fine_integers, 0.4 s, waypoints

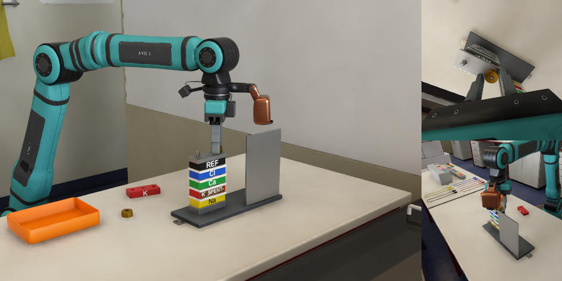R 822 -63 170, -1 0 -100, -35 94 0, 36. Camera 1418 -1216 521, -45 85 -25, 88 47 0
82240,-6341,17016,5583,-30854,-34,3628

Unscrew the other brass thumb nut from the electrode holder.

82228,-6413,17059,-10708,-29482,-57,3628
